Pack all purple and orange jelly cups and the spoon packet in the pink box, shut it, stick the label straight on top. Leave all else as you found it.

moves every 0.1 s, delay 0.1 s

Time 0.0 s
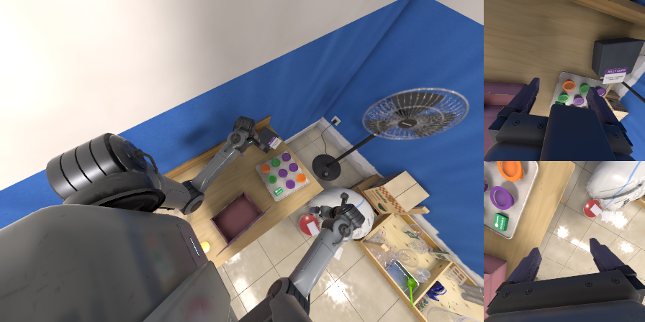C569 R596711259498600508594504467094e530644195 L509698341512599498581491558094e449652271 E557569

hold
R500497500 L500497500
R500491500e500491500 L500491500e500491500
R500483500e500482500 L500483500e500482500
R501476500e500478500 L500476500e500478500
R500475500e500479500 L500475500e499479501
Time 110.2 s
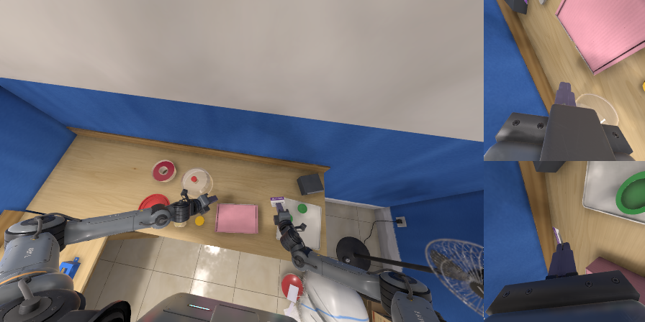C566 R547726284496562579503579438000e605635210 L466712291551577539435564459000e370615246 E510566

R451496484500503500500e465521499
R451495484
R450495484500502500500
R450495484500503500500
R450495484
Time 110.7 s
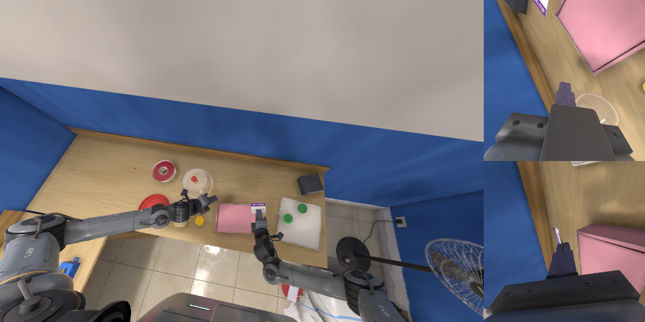C566 R520724275500562579500579438000e585646208 L466712291551577539435564459000e370615246 E510566

R452495485500502500500e454511496
R457496486e455508496
R467497490500502500500e465505495
R480498493e477503496
R491499497
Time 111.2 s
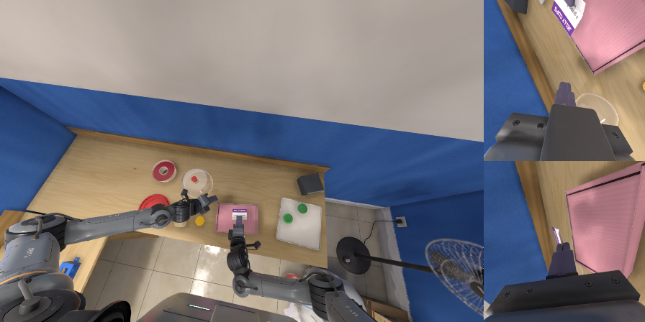C566 R495722267503562579498579438000e562652205 L466712291551577539435564459000e370615246 E510566

hold
hold
hold
hold
R500509500 L504504496500505500500
R500519499 L510508492500512500500
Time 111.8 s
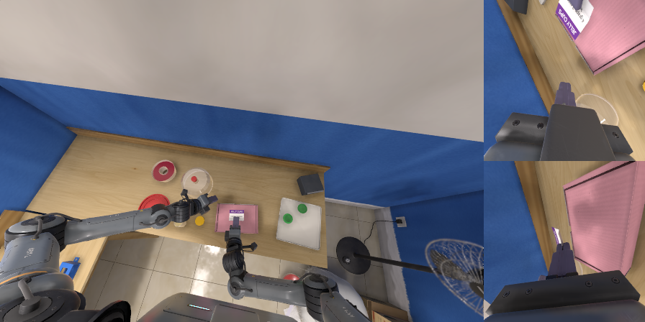C566 R493722267503562579498579438000e559652205 L466712291551577539435564459000e370615246 E510566

R500529499500501500500 L517514487500521500500
R500535499 L522519482500528500500
R500531500500501500500 L524521479500530500500
R500523500 L524521479500529500500
R500515502 L523521483500524500500
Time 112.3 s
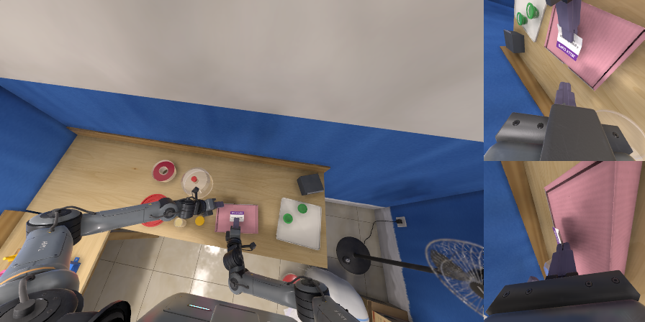C566 R493737266504561579497579439000e551652202 L476721283562577516424564488000e377619252 E510566

R500509501 L522521488500517500500
R500504500 L523519493499510500500
L522519496
L521518499500501500500
L519517499
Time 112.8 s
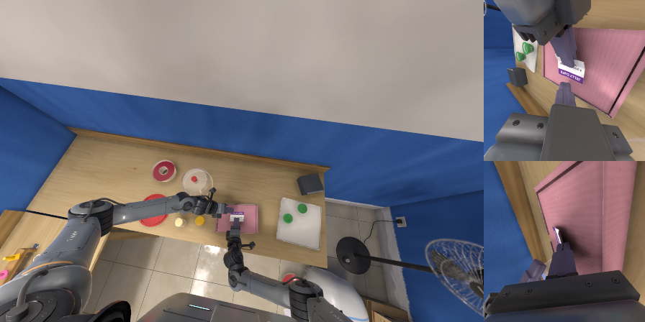C566 R493741267504561579497579439000e548652202 L488732277564576498424564509000e391628259 E510566

L515512500
L510508500
R499500500 L504504499
hold
L500500500
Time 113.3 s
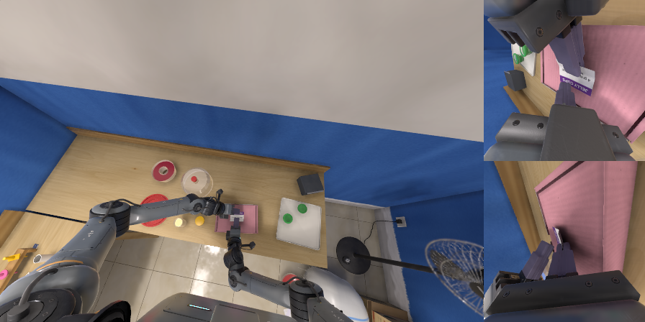C566 R493741267504561579497579439000e548652202 L495738276565576497424564510000e399632259 E510566

hold
hold
hold
L499502500
L499505500
L499508500
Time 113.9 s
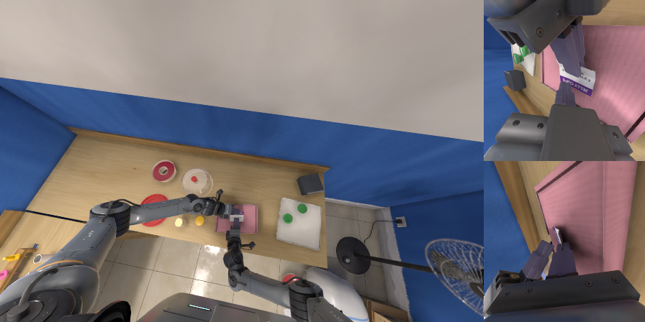C566 R493741267504562579497579439000e548652202 L495738276564576498424564510000e399633259 E510566

L500510499501501501500
L499510500
L500508500500500500500
hold
hold
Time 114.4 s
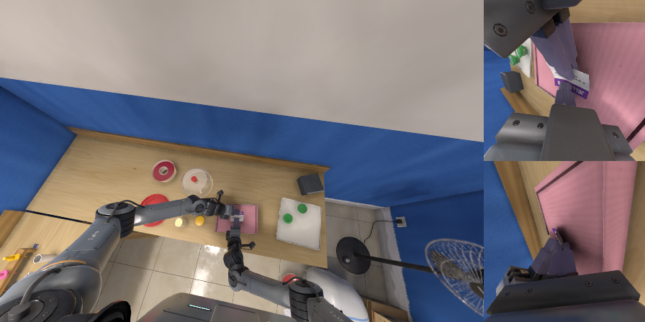C566 R493741267504562579497579439000e547652202 L495743276564577497424564511000e402634258 E510566

hold
hold
hold
R500500500500500500513
hold
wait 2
